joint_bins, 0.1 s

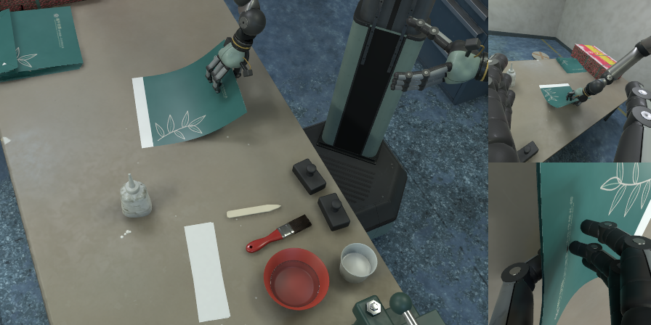R joints -37 61 -26 114 3 -54 99, 258 -425 87, 30 -27 -92, 70 -59 40, 0, tips 0 -11 145, 23 21 147, 0 7 143, -23 22 147. L joints 8 48 -7 131 -52 26 161, 398 52 549, 6 -100 -7, -96 -7 26, 126, tips 0 76 145, 23 -74 147, 0 -74 147, -23 -74 147. Torso joints 928. Camera 1350 3 1425, -53 -16 -83, -36 93 5

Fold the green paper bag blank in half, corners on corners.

138 126 141 127 89 128 146 0 128 128 128 128 128 128 128 128 128 128 128 128 128 128 128 128 128 128 129 255 128 128 128 128 128 128 128 128 128 128 128 128 127
